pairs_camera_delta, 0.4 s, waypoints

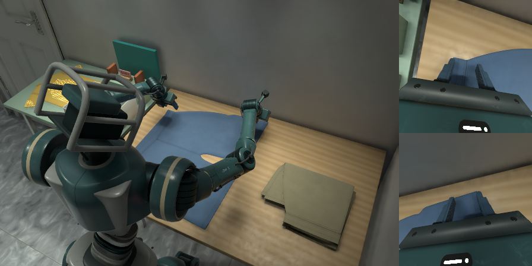R 279 -76 1650, 35 14 93, 88 31 -37, 50. L -137 -132 1738, 29 34 89, 88 28 -39, 50. Base. Camera 1958, -6 -72 -69

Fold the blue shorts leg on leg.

R: position x=+6 y=+19 z=+31 rotation rx=-0.1 ry=+0.0 rz=-0.1 | L: position x=+7 y=+19 z=+28 rotation rx=+0.0 ry=+0.1 rz=+0.1 | base forward=+0 left=+0 turn_left=+0.0
